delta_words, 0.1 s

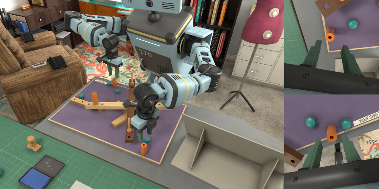R -162 697 1065, 0 100 0, -82 0 57, 41. L 19 669 575, 0 100 1, 70 -1 71, 41. Base. Camera 798, 1 62 78, 100 -1 0

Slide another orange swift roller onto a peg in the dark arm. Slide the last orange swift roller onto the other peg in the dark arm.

R right 1 down 2 away 1 tipaway 0 L left 1 down 27 near 5 tipnear 1
